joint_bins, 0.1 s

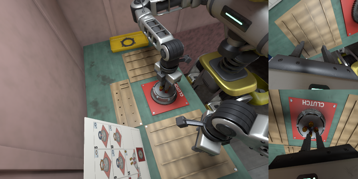R joints 82 14 -92 111 -99 89 78, 321 14 104, 0 0 -100, -34 94 0, 18. L joints 106 75 -115 134 -93 81 -164, 309 273 127, 0 0 -100, -67 -74 0, 60. Torso joints 466. Base. Camera 505 312 599, -7 -54 -84, -96 26 -9

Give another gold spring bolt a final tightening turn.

129 130 127 128 128 127 111 42 128 128 128 128 128 128 128 138 128 128 128 128
